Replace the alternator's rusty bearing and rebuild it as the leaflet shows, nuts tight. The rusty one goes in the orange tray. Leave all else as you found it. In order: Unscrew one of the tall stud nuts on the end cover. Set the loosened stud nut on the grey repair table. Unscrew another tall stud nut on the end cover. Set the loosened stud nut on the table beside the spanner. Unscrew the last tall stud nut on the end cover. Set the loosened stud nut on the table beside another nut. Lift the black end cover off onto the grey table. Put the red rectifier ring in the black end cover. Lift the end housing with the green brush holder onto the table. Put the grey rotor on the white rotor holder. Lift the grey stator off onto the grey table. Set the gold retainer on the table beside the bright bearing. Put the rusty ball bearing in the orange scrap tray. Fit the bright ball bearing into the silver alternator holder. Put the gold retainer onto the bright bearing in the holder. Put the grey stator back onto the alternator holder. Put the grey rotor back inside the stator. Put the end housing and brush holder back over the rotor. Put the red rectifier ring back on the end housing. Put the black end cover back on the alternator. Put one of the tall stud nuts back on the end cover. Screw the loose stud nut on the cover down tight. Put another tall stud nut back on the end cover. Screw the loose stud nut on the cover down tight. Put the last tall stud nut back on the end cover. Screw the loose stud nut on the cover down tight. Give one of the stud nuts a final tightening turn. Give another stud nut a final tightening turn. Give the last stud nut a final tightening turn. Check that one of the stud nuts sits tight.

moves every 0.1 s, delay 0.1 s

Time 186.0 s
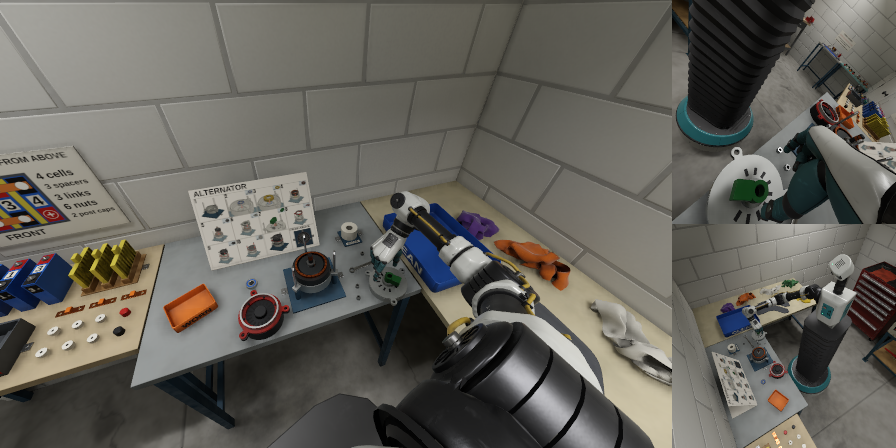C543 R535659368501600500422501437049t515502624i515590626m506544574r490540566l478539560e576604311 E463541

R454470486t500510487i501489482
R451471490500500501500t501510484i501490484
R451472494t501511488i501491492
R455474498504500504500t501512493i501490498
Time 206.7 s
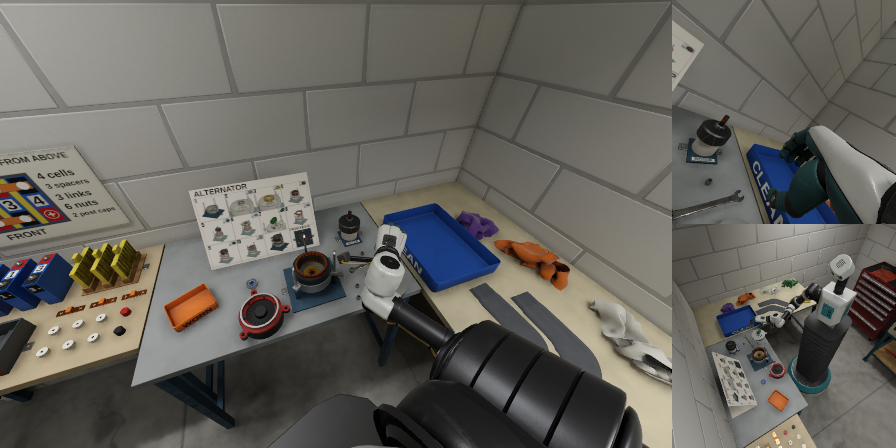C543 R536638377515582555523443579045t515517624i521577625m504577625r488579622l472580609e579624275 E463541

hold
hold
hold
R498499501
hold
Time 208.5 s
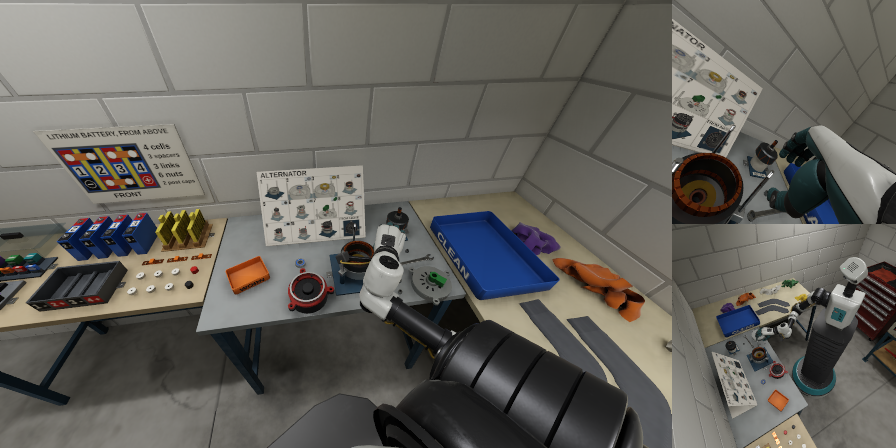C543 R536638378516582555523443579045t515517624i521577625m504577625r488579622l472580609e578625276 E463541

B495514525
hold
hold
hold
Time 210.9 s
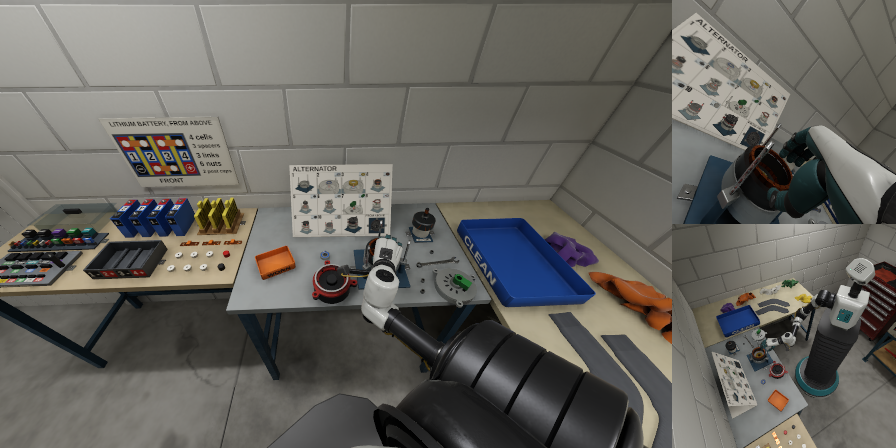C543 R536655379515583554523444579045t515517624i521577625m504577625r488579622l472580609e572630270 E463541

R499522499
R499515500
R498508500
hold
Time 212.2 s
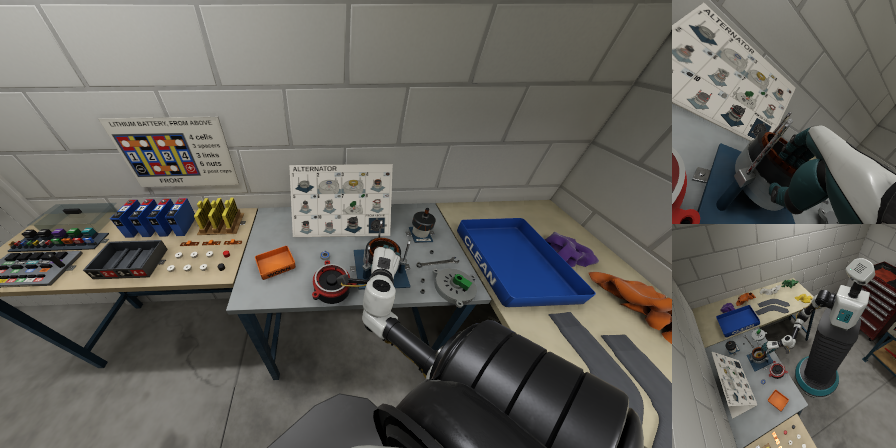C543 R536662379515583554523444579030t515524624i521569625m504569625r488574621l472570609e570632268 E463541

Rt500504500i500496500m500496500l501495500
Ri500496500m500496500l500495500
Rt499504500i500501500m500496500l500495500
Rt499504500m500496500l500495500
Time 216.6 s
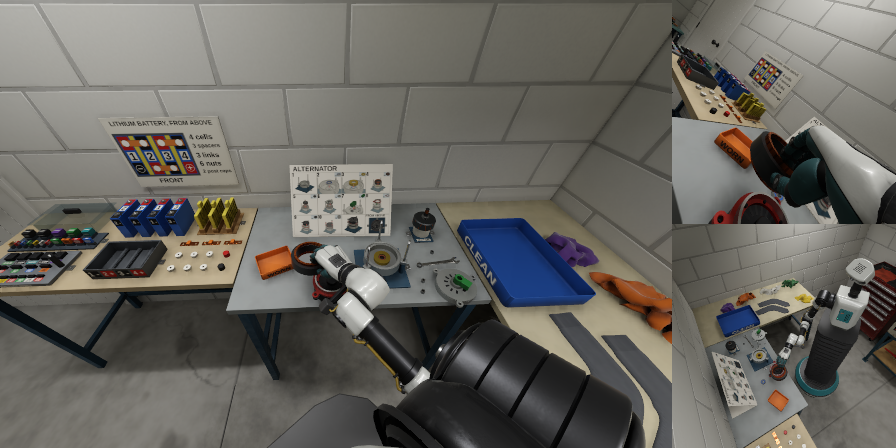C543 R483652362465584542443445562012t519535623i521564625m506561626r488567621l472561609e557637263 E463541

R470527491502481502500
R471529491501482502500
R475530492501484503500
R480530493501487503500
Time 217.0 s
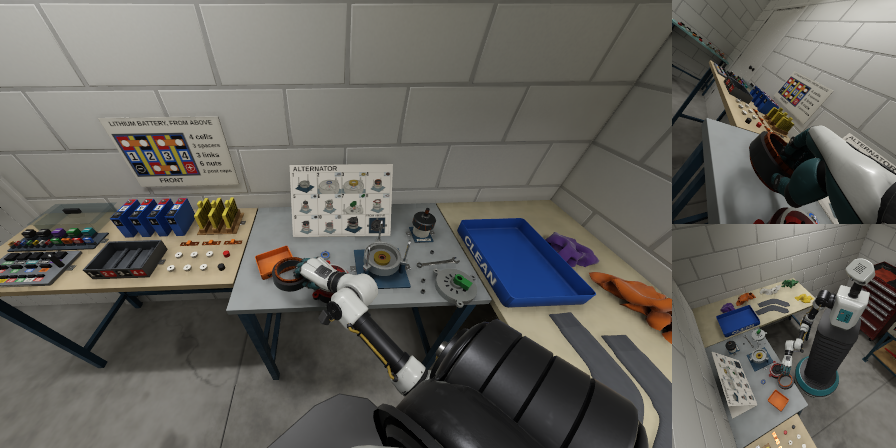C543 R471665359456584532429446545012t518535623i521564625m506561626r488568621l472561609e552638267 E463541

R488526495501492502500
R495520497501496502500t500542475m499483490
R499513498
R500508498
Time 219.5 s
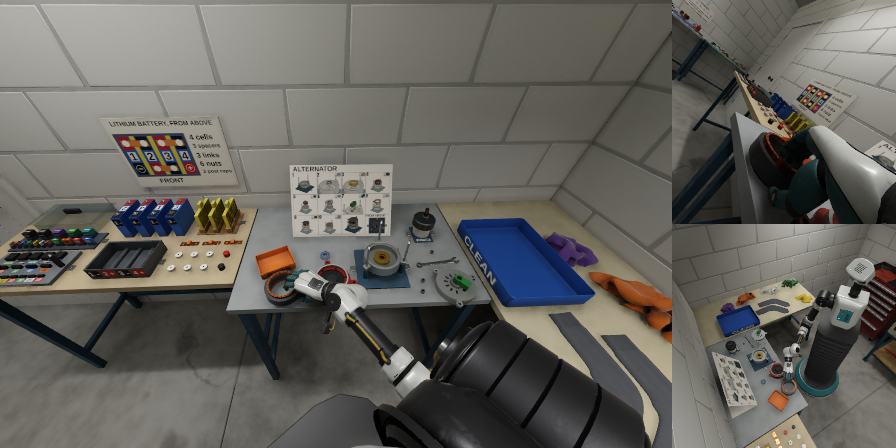C543 R466677358453583529425445536050t515515624i521582625m504578625r488583622l471580609e549639270 E463541

Rt500501501
R500496499499500502500
R500492499498500503500
R500484499
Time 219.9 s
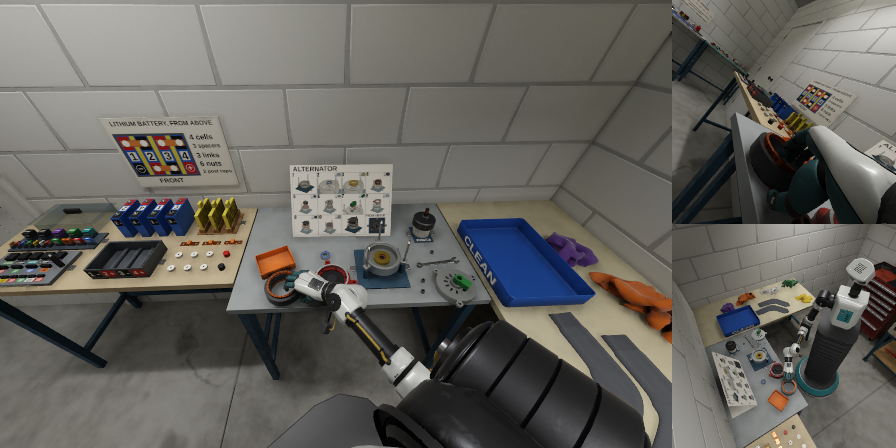C543 R466677358451583528426444537048t515515625i521578625m504578625r487580622l472581610e550638271 E463541

R499475499
R499473499
R499478499
R500486499
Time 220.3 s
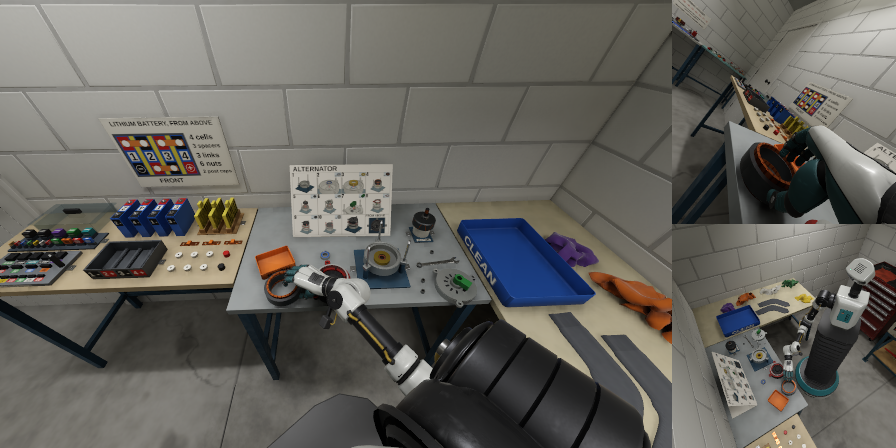C543 R466668358450583527426444537048t515515625i521578625m504578625r487580622l472581610e552638271 E463541

hold
hold
hold
hold
Rt500496500i500505501m500494498r500498499
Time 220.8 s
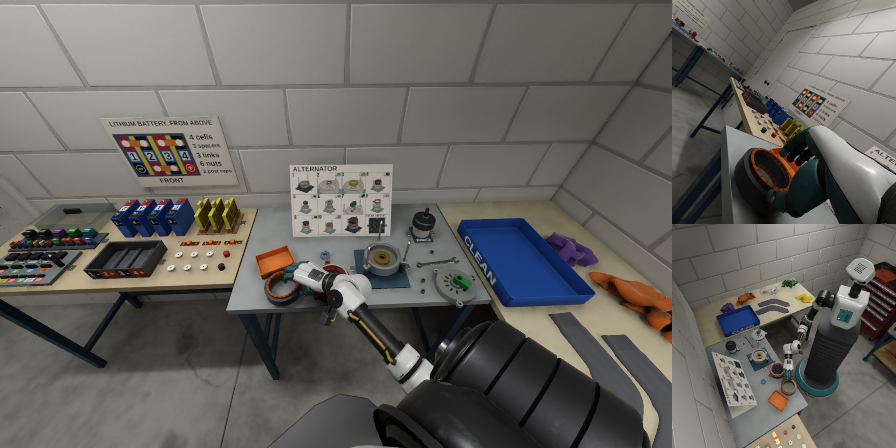C543 R467666358450583527426444537048t515515625i521578625m504578625r487580622l472581610e552638271 E463541

Rt500488501i498514502m500482487r500483493l501492499
Rt500479500i496522500m501470469r501468477l505472490
Rt500477498i495521497m502473456r503464454l507459469
Rm502485465r503479454l504469457
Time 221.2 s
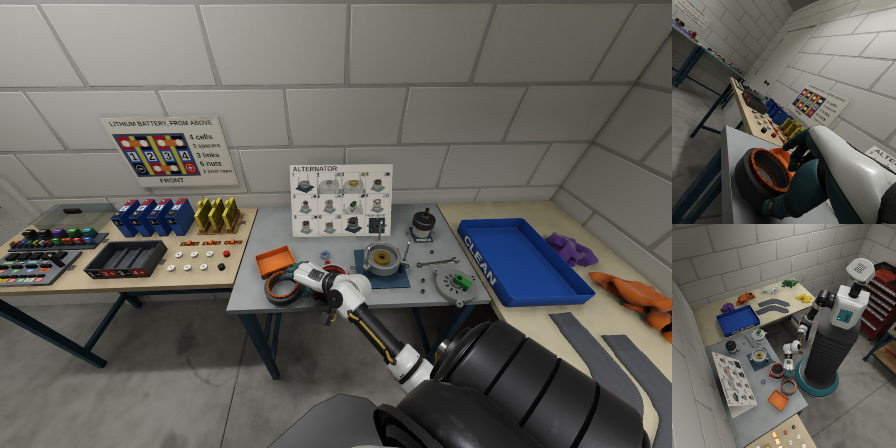C543 R467666358450583527426444537064t515495625i517601625m505548594r489546597l477551598e552638271 E463541

Rl502487465
Rm500499494l500499481
Rr500501497
R499496500t500506501i499493500l501501496
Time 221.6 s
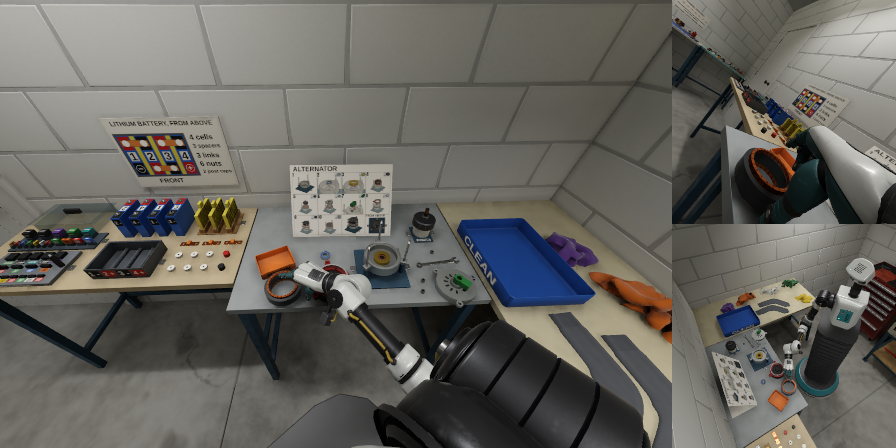C543 R467666358450583527426444537070t515488623i515602625m506543575r490540567l478538562e552638271 E463541

R501487501500503499500t500511501i499488500r500500499
R505476502499506498500t500515501i500488500
R514468506498511496500t500512500i500496500
R524465511497514495500t500505500i500497500
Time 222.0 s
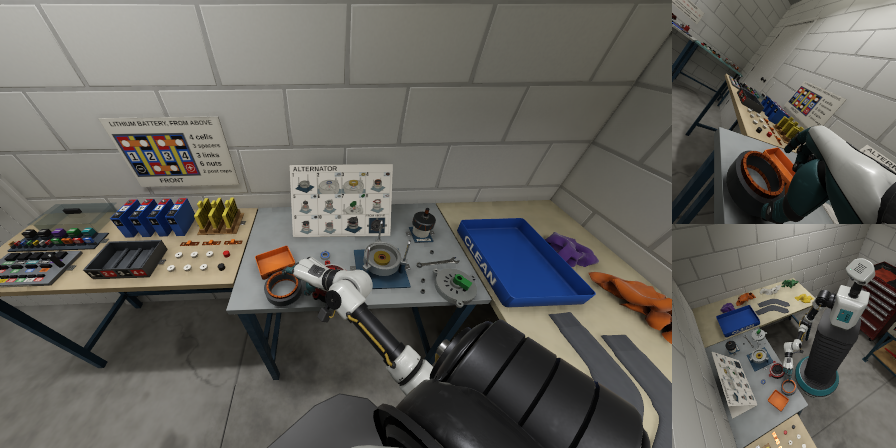C543 R470658359455584529428446544049t515503624i515590625m506543575r490540566l479539560e553638270 E463541

R531468514495517494500i500495500m500500499
R534474516495518494500t501506500i501490500m500500498r500500499l500500499
R534481516495519494500t500502500i501500500m500500499r499500500l500499500
R534486516494519494500i500503500r499500500l500500501
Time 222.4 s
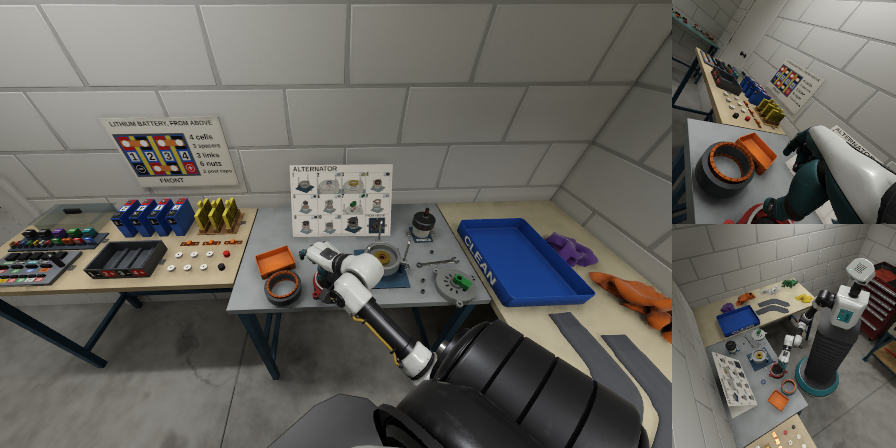C543 R483648366469589533437455564040t515508624i515583625m506543573r490540566l479539559e560635273 E463541

R533490516494519495500m500500501r500500501l500500501
R532491516494519495500
R532494516493519495500
R531495516493519496500
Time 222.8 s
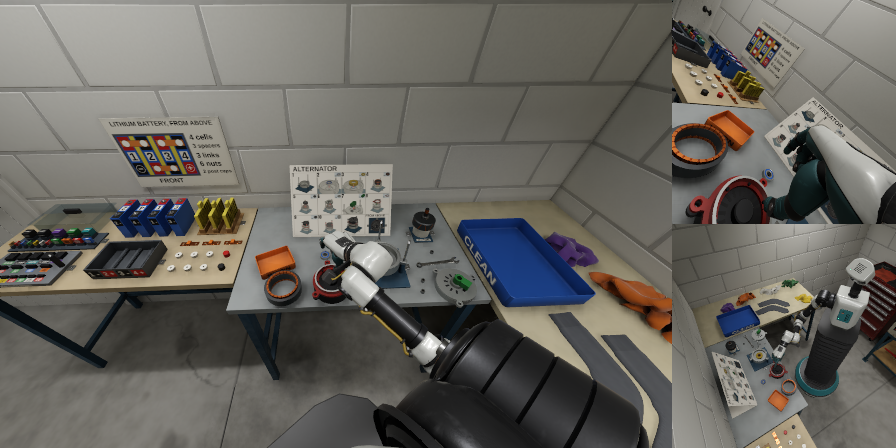C543 R497645372484594530454466582044t515506624i515588625m506543574r490540566l479539560e566631279 E463541

R531497516493519496500
R532498516492519497500
R532500516492519497500
R532502516492519498500
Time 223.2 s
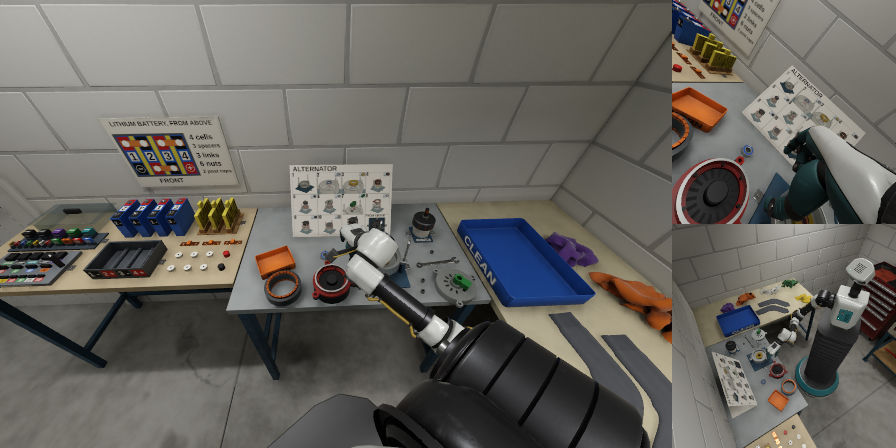C543 R511645379494597523477477594044t515506624i515588625m506543574r490540566l479539560e571626287 E463541

R533504516492519498500
R534506517492519499500
R535510518493519500500
R536515518493518500500
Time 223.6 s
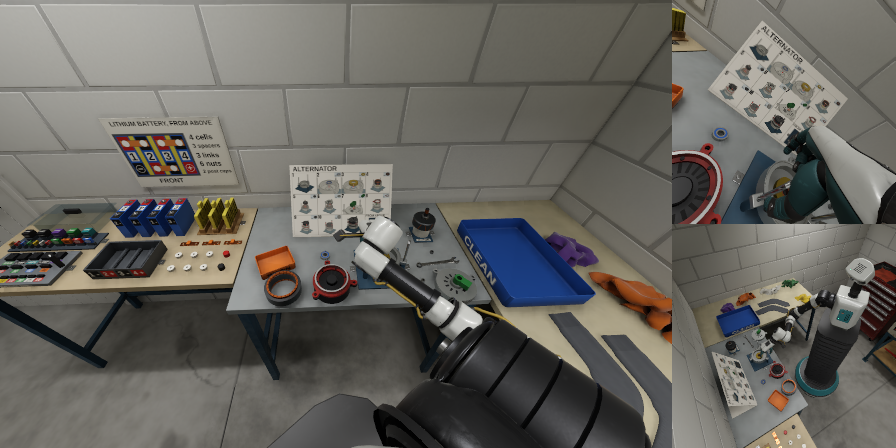C543 R525648385500599512503488599044t515506624i515588625m506543574r490540566l479539560e575620293 E463541

R537522517492518500500
R534529516493517501500
R524536512494514501500
R513539507496510501500
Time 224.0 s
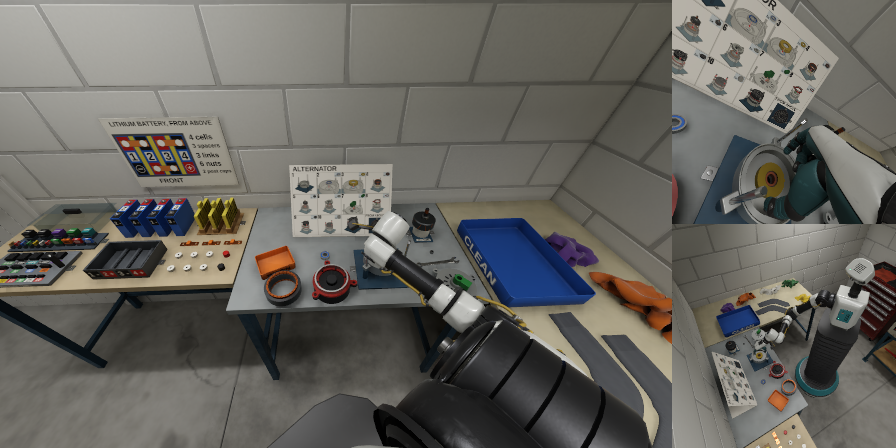C543 R539660391500600502526498597044t515506624i515588625m506543574r490540566l479539560e573619296 E463541

R504533502498506500500
R500522499
R499510499
hold
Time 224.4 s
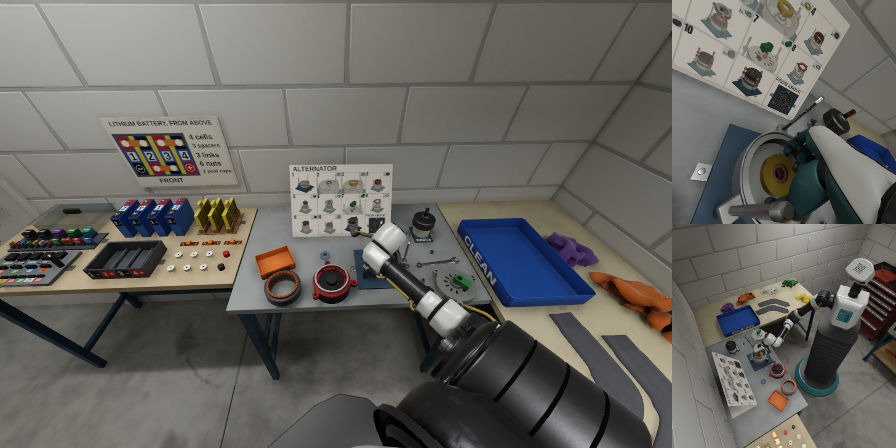C543 R540670392500600500531500595044t515506624i515588625m506543574r490540566l479539560e567624295 E463541

hold
Rt500505500i500494500
hold
Ri500495500
Rt500504500i500495500
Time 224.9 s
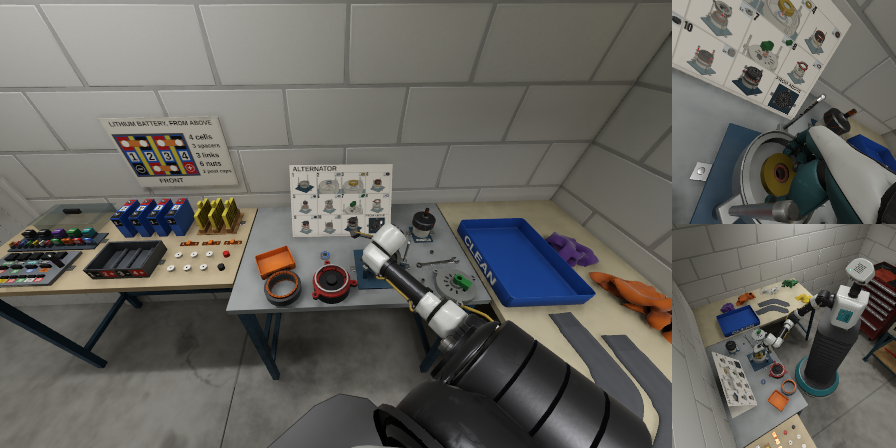C543 R540670392500600500531500595037t515510624i515582625m506543574r490540566l479539560e567624295 E463541

Rt500499500i500499500
Rt501506500i501493500m500500499r500500498l500500499
Rt501513499i501486499m500500497r500500497l501500497
Rt501518498i501482498
Rm500500497r500500497l501501497
Rt501519498i502482498m500500497r500500497l501500497
Rt501518498m500500497r500500497
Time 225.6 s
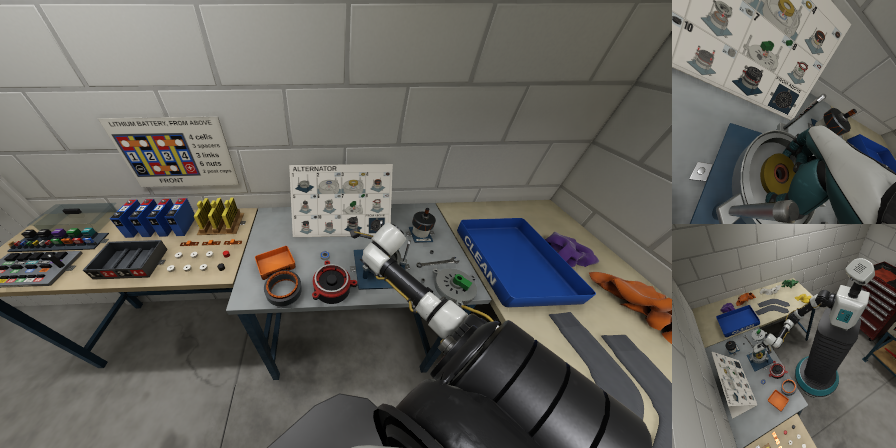C543 R540670392500600500531500595035t515512624i515581625m506543571r490540563l479540556e567624295 E463541

Rm500500497r500500497l500500498
Ri501482497m501500497r500500497l500500498
hold
Rm500500497r500501498l500501498
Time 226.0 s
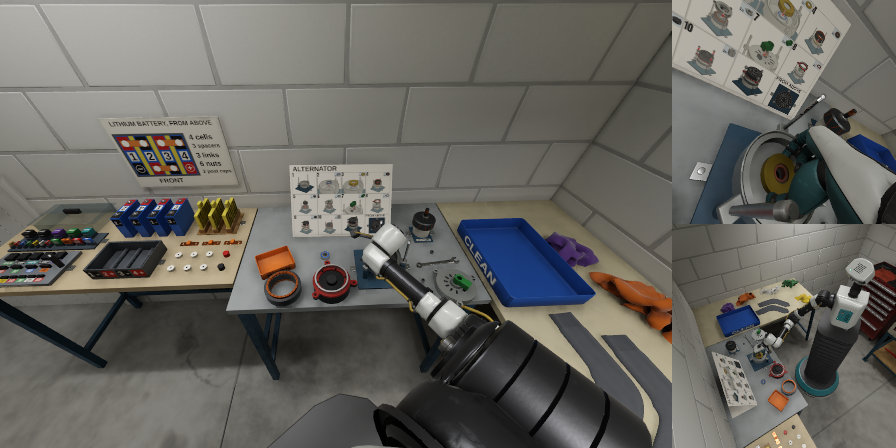C543 R540670392500600500531500595035t515512624i515580625m507543566r490540559l479539553e567624295 E463541

hold
R500498499
Rm500501498r499501499l500501499
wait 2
R500489499m500501499r500501499l500501499
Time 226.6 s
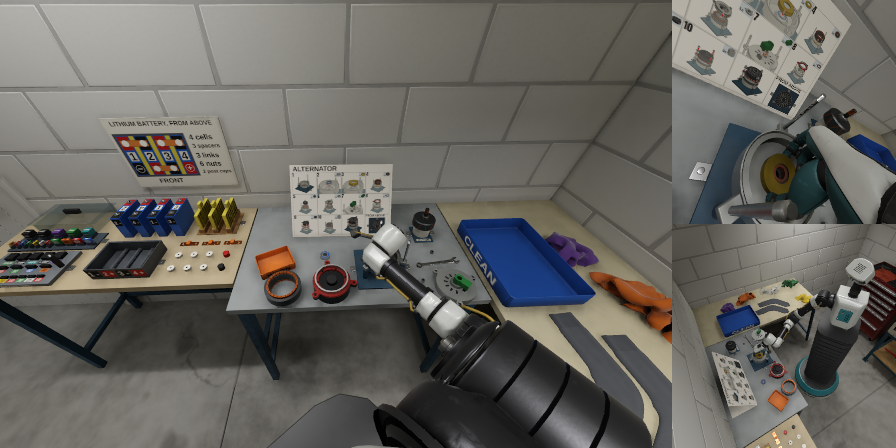C543 R540670392500600500531500595036t515512625i515580625m506544563r490541557l478541551e567624295 E463541

R499479499
R493469502
R485465505
R471470512
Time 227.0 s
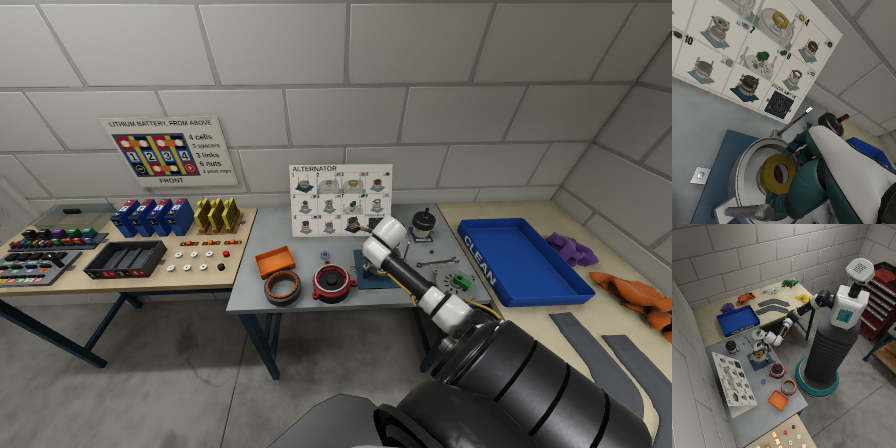C543 R538660393500600500531500595036t515512625i515580625m506545562r490542556l478542551e568621298 E463541

R459480518
R450495522
R449508522
R452522520
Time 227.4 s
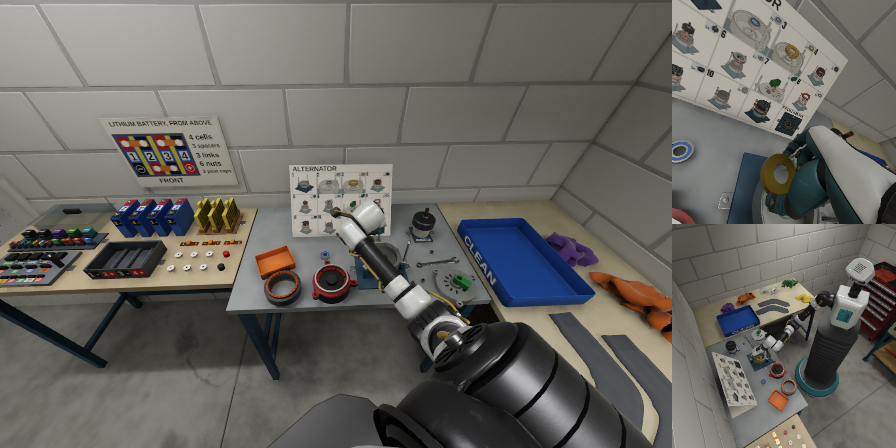C543 R521657401500600500531500595036t515512625i515580625m506545562r490542556l478542551e544626304 E463541

R458531517
R468539513
R477543509
R488539504
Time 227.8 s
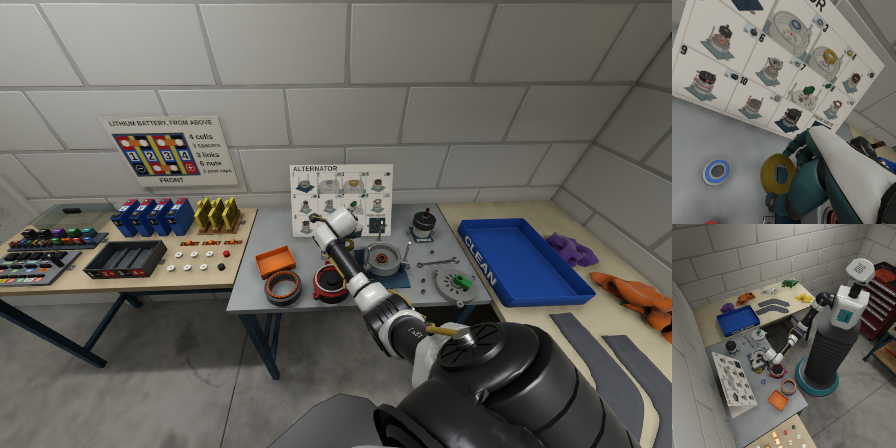C543 R507672407500600499530501595036t515512625i515580625m506545562r490542556l478542551e525625307 E463541

R495530501
R500520499
R501513498
R501506498
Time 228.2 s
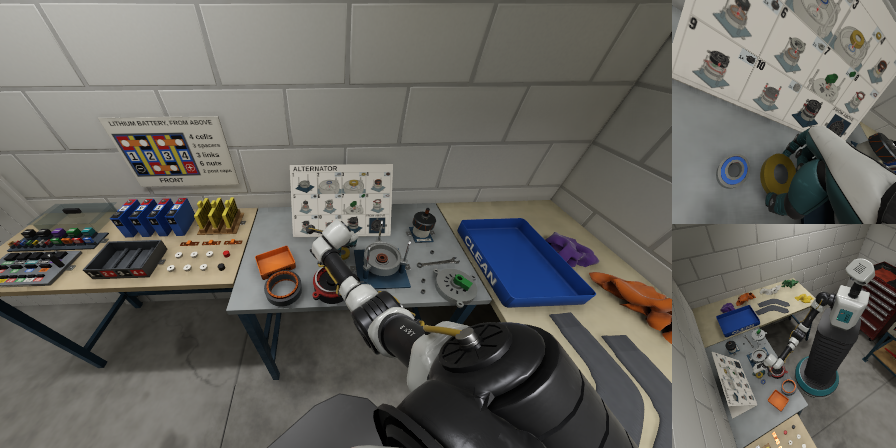C543 R505683408500600500531500595036t515512625i515580625m506545562r490542556l478542551e522624308 E463541

hold
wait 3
R501498499
hold
hold
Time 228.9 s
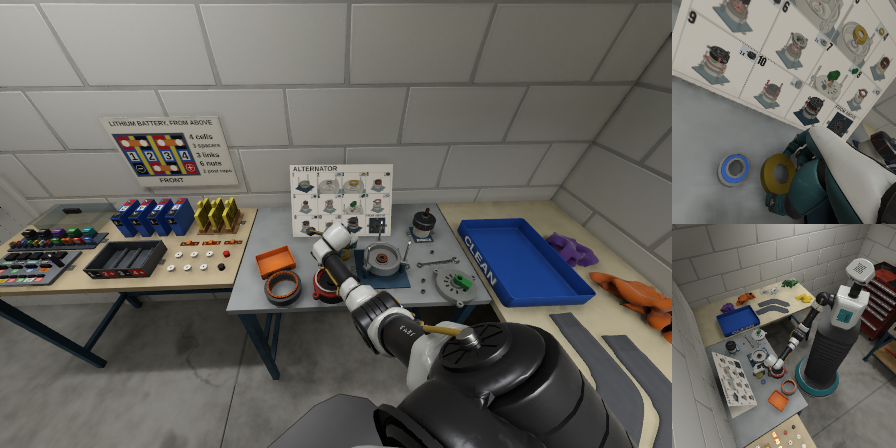C543 R505683408500600500531500595036t515512625i515580625m506545562r490542556l478542551e522624308 E463541

hold
Rt500514499i502487499r500501500
Rt500505500i501495500
Rt500499500i500501500r500499500
Rt500497500i499503500r500499500
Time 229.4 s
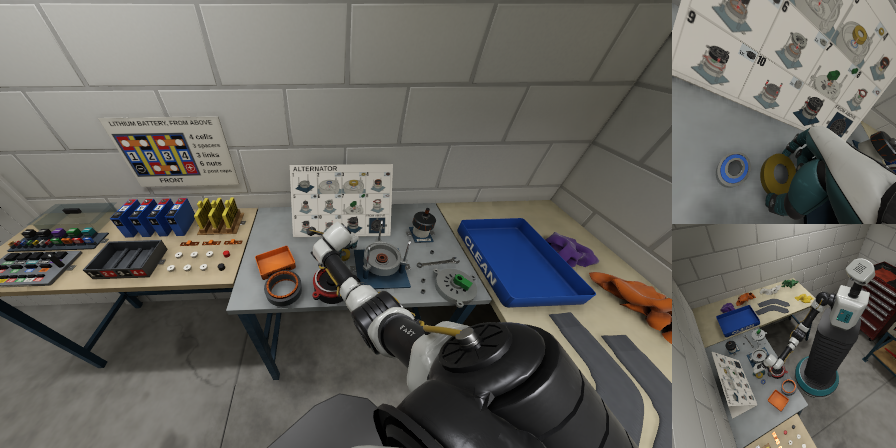C543 R505683408500600500531500595038t515510625i515581626m506545562r490542556l478542551e522624308 E463541

Rt500495500i499505500
Rt500495500i500506500m500499505r500499504l500498504
Rt500497500i500504500m500498507l500499503
Rt501500500m500499508r500499507l501498506
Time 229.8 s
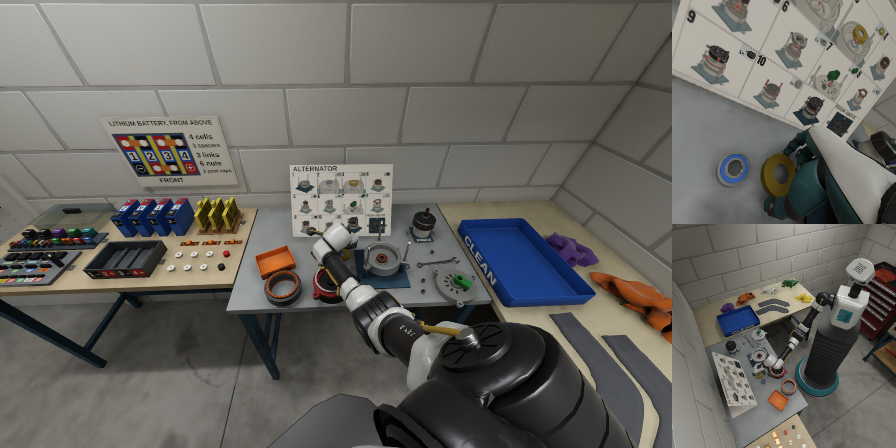C543 R505683408500600500531500595045t515505625i515587626m506544566r490541559l478541553e522624308 E463541

R500497498t500501500m500500506l501500503
R500490498m500500505r500500504l500500503
R501481498t500505500i501495500r500500503l500499503
R503471498501500500500t500510500i500489500m500500502
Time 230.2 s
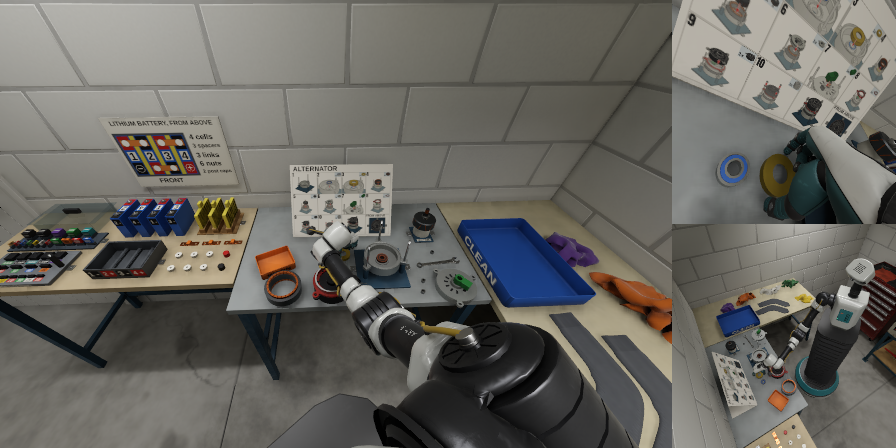C543 R506680408500600500531500595043t515507625i515587626m506543574r490540565l478540558e523624307 E463541

R505465497t500510500i500489500
R509460495502500499500t500510500i500488500
R513458494502499499500t500509500i500487500
R517458492503500499500t500509500i500487500
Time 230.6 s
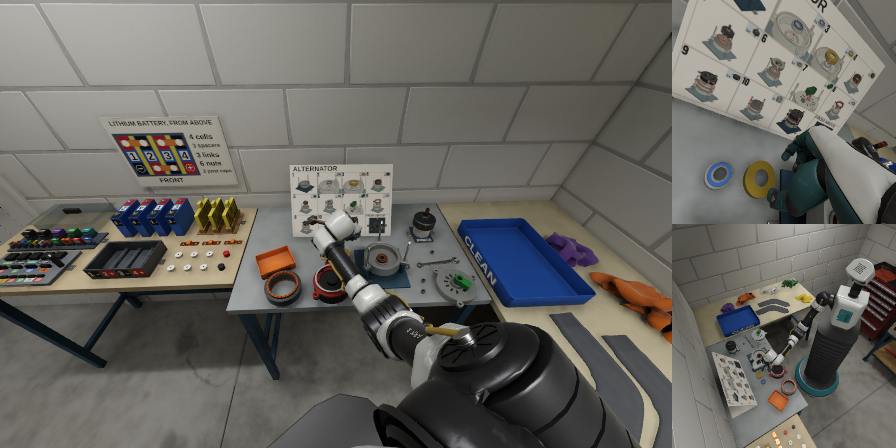C543 R509666407501600503530497595023t515520625i515571626m506544574r490540566l478539559e529626306 E463541

R521458491503500499500t500510500i500494500
R525461489503500499500t500502499i500497499
R528464489503500499500t500507498i501491498m500500499r500500499
R531468488503500499500t500504500i500497500m499500500r499500500
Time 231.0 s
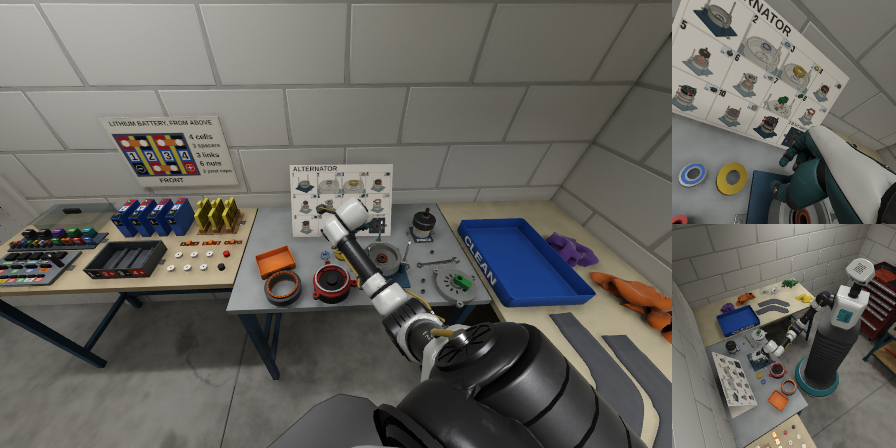C543 R519650403502600508530492595011t515527624i515562625m506544574r490540566l478539559e542626305 E463541

R533471487503500499500t500503501m500500501r500500501
R536479486503500499500t500502501m500500501r500500501
R536488486502500499500t501507498i501493498m500500499r500500499
R532501487502500499500t500501500i500501500m500500499r500500499
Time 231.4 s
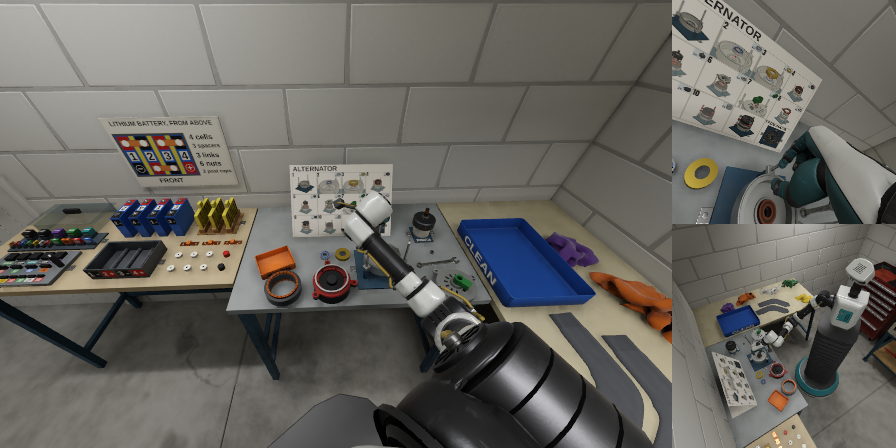C543 R533642399504599512530488595004t515532624i516560625m506544574r490540566l478539559e564620303 E463541

R525512489
R517524492501500500500m500500501r500500501
R510532495501500500500
R505538497501500499500
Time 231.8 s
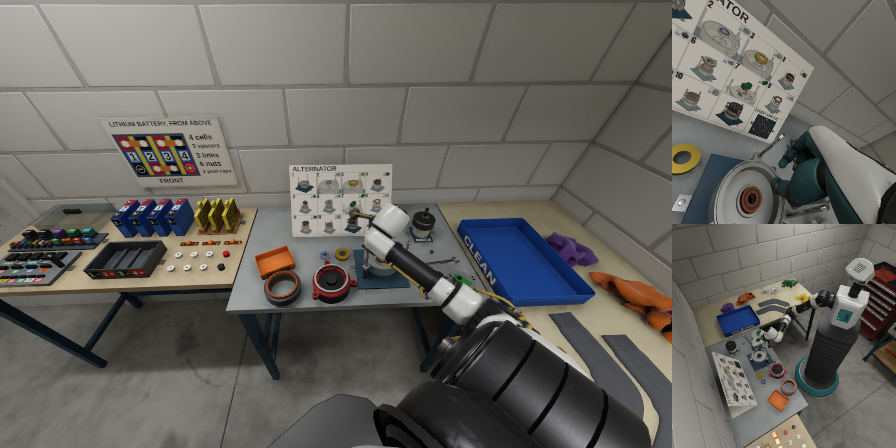C543 R541651396504599514530486594006t515531625i516562625m506544575r490540566l478539559e575617297 E463541

R502539499501500499500
R500535500
R499531500
R499523499
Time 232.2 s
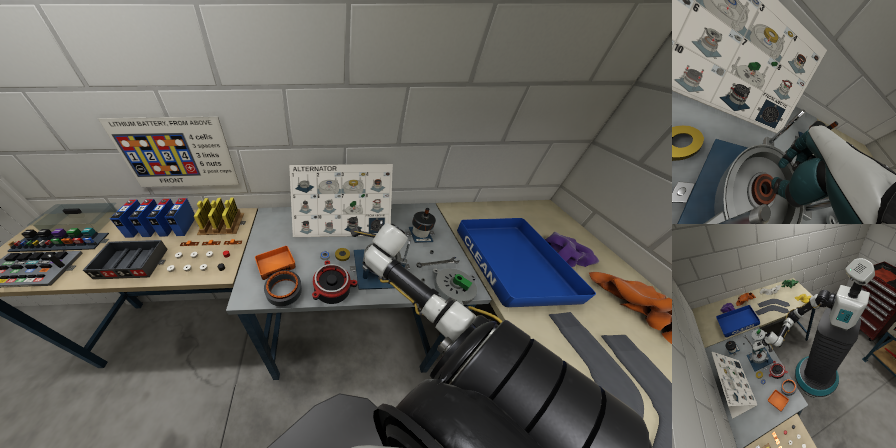C543 R542666395504599514530485594006t515531625i516562625m506544575r490540566l478539559e569624293 E463541

R499516499
R499508499
hold
hold
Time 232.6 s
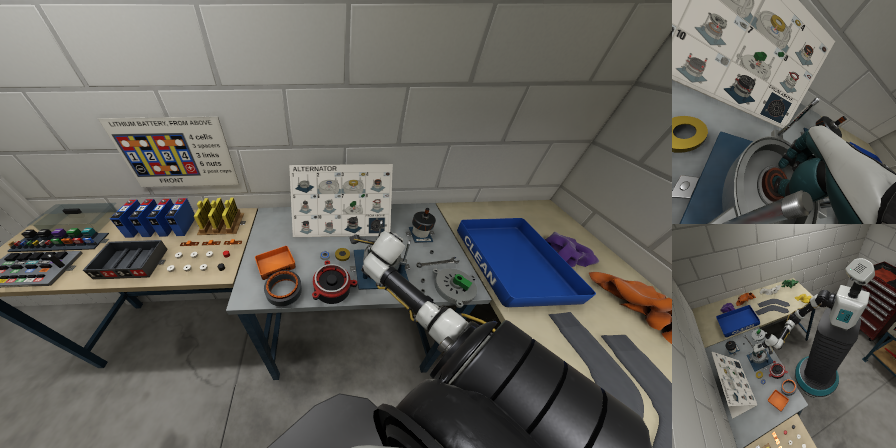C543 R542670396505599514530485594004t515533624i516562625m506544575r490540566l478539559e567626292 E463541

Rt499500500i501495500
Rt499500500
Ri500495500
Rt500499500i500495500
Rt500505499i500495498m500500499r500500499
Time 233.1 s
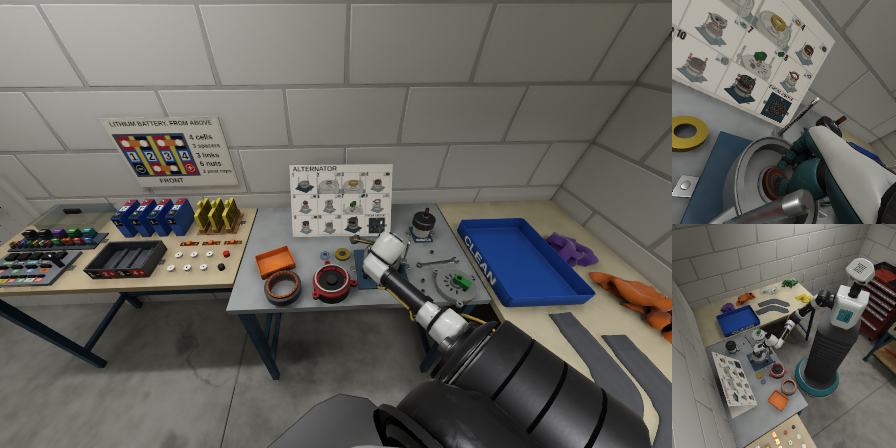C543 R542670395504599514530485594001t515534624i516558626m506544575r490540566l478539559e567626292 E463541

Rt501514496i502486494m500500497r500500497l501501498
Rt502522492i504479490
Rt502523491i504478490m500500497r500500497l501501497
Ri504477490m500500497r500500497
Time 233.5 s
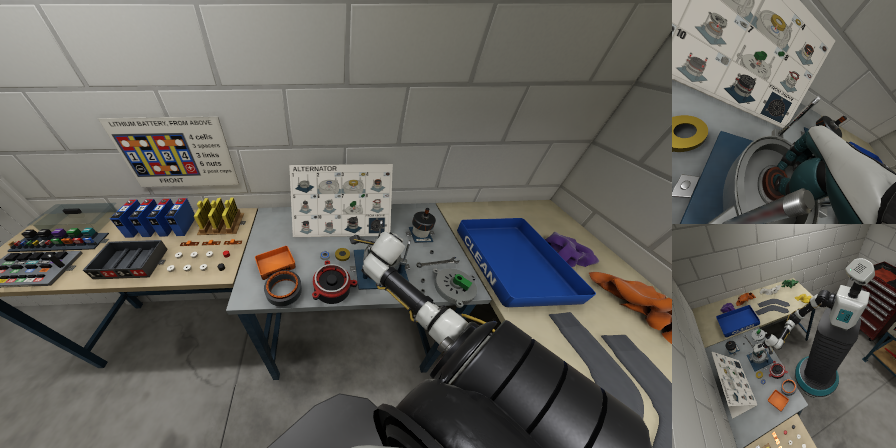C543 R542671395505599514530485594000t515536624i516556625m506544572r490540564l479540557e567626291 E463541

Rm500500497r500500497l500500498
Ri503477489m500500497r500500497l500500498
Rm500500497r500500497l500500498
hold
Rm500500497r500501497l500501498
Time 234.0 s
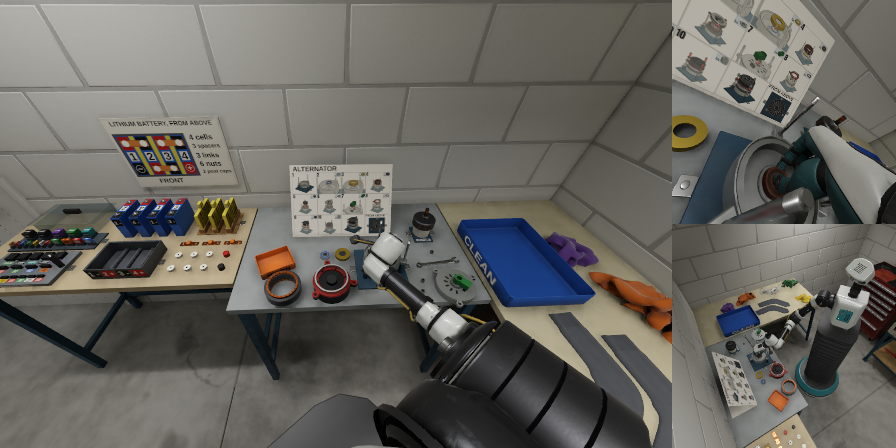C543 R542671395505599514530485594000t516536624i517556625m506544566r490540559l478540553e567626291 E463541

hold
Rm500500497l500501498
R498499500
Rm500501498r500501499l500501499
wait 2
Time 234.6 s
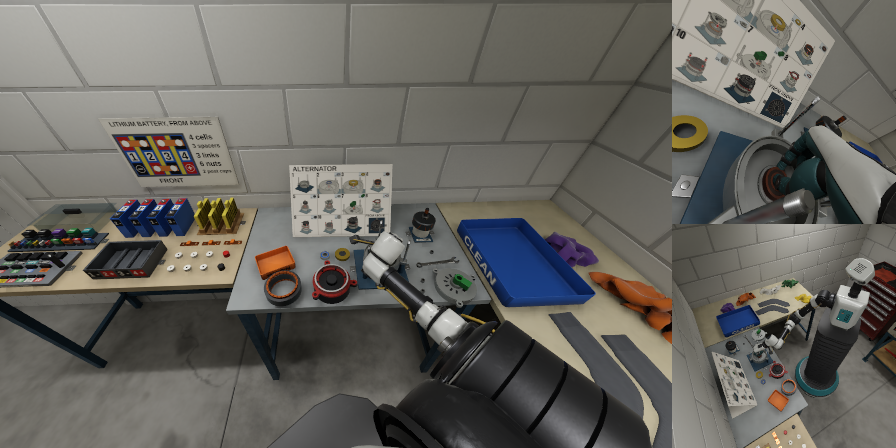C543 R542671396505599514530485594000t516536624i517556625m506545563r490542556l478542551e566626292 E463541

R499497500r499502499
R499495500
R499494500
R498491500
R499488500
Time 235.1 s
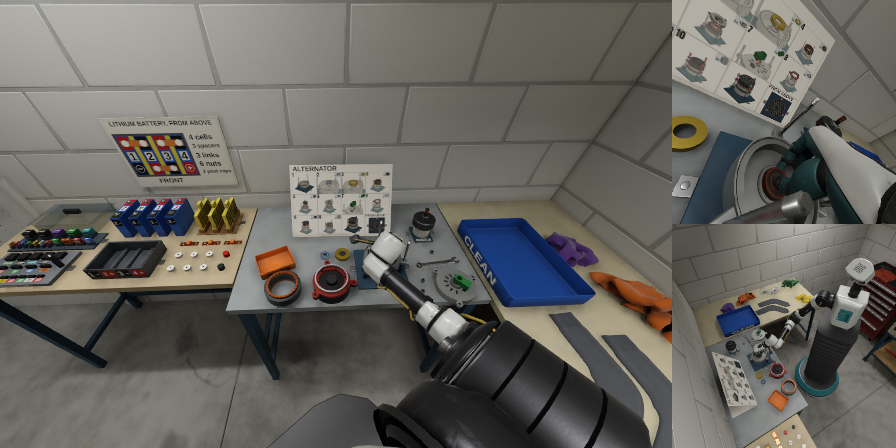C543 R542670395504599514530485594000t515536624i517555625m506545563r490543556l478542551e567626291 E463541

R499484499
R498477498500499500500t504523491i503479490
R493467499501497500500
R480465500501495500500
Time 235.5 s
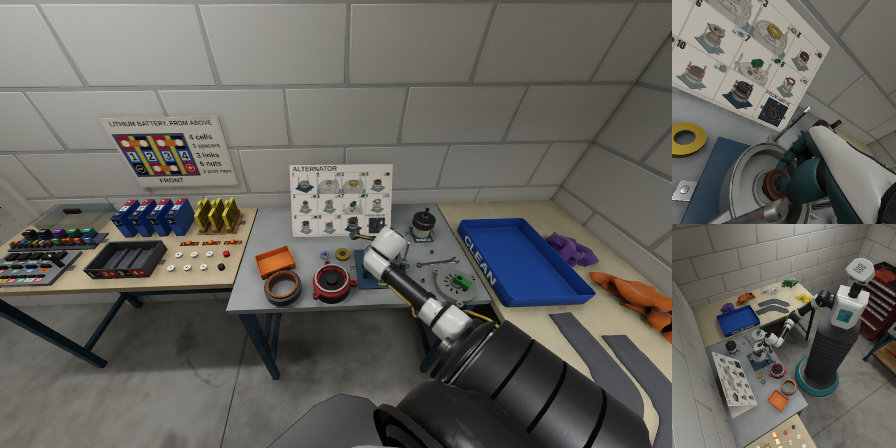C543 R541663395504599515529485594000t514536624i516555625m506545563r490543556l478542551e571623293 E463541

R465468500501492499500
R452477501502490499500
R446485501503488499500
R443493501503487500500
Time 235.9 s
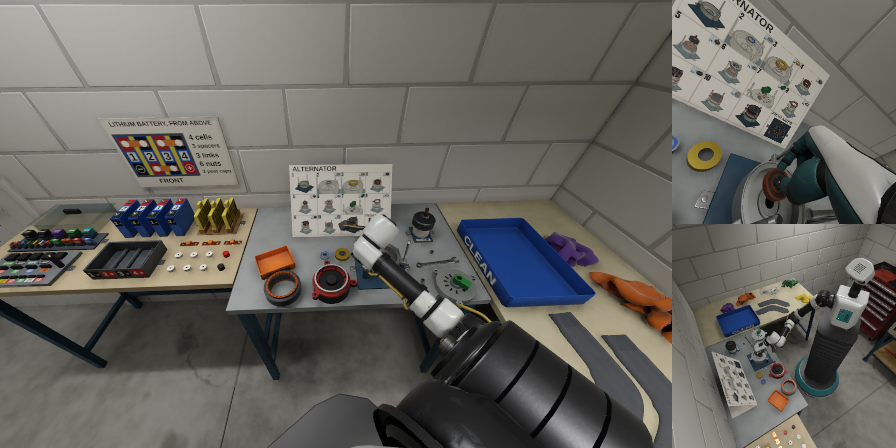C543 R527652396503598518518482597000t514536624i516555625m506545563r489543556l478542551e558628295 E463541

R443497501503486500500
R444500501504485500500t506523490
R444502500504485500500
R444504500504484501500
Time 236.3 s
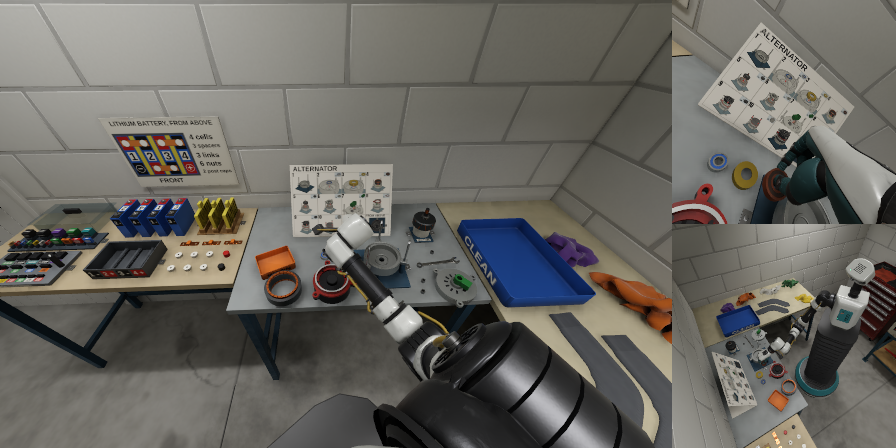C543 R504651397500597522498478597000t515536624i516555625m506545563r489543556l478542551e539633294 E463541

R444505500504484501500
R445506500504484501500
R444507500504484501500
R446508500504485501500
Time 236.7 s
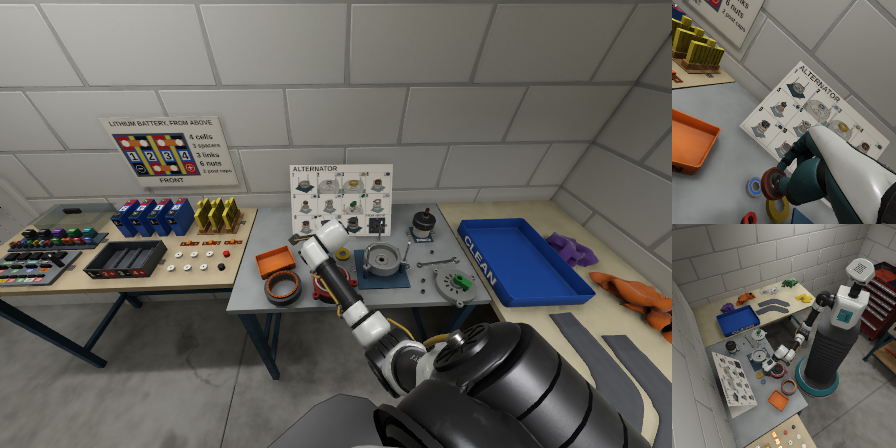C543 R481654397494596527477473593000t517536624i516555625m506545563r489543556l478542551e523633292 E463541

R446509500503486501500t502523491
R446509501503487502500
R446509501503487502500
R448510500502489502500
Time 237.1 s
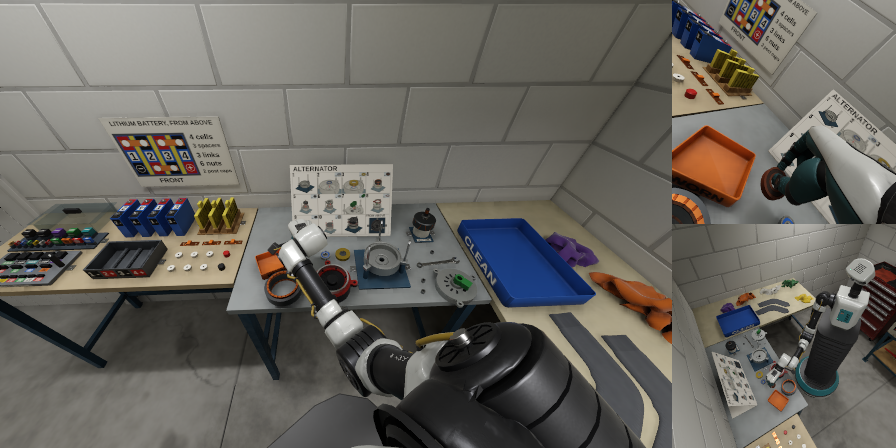C543 R459659398487595529460468586000t516536624i516555625m506545563r489543556l478542551e510630293 E463541

R452509500502491501500
R462507499502494501500
R475504499501496501500
R488501499
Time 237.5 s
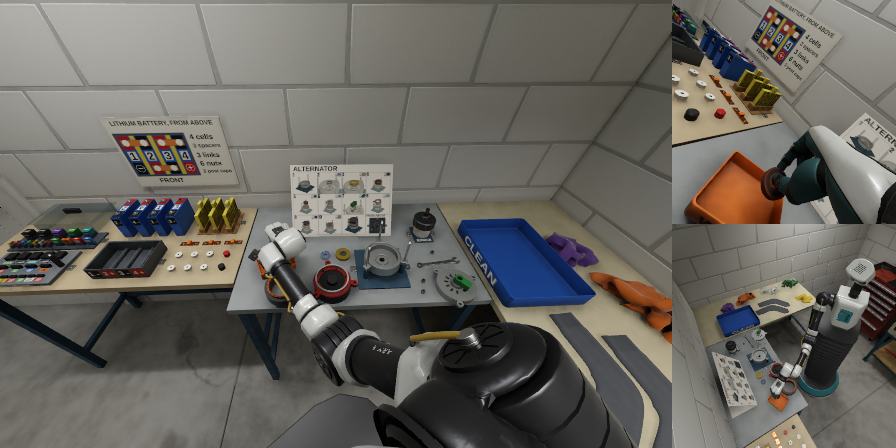C543 R441663398482594529450466580000t516536624i516555625m506545563r489543556l478542551e500625296 E463541

R496499499
hold
hold
Rt501523490
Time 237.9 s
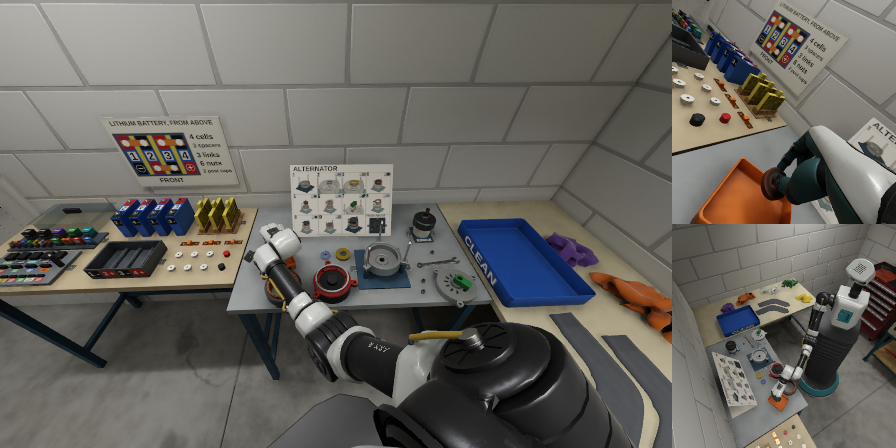C543 R439663398482594529450466579000t516536624i516555625m506545563r489543556l478542551e500624296 E463541

hold
hold
R501497498
hold
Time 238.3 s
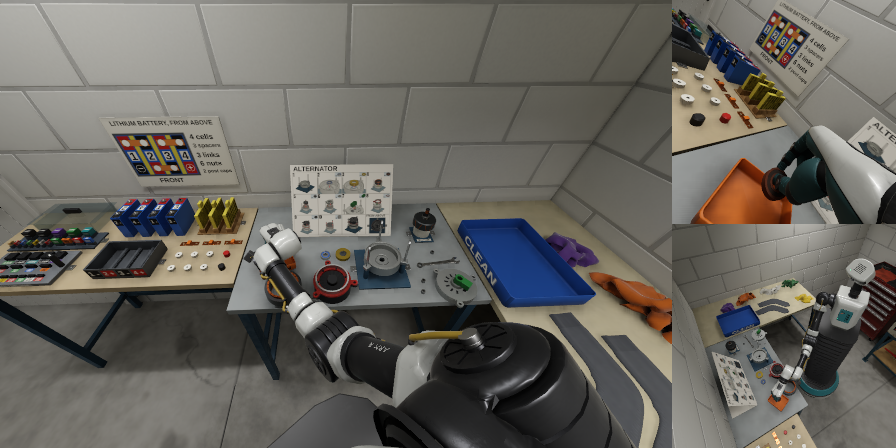C543 R439664398482594529450466579000t515536624i516555625m506545563r489543556l478542551e500624296 E463541

hold
hold
R501505498
R502512497
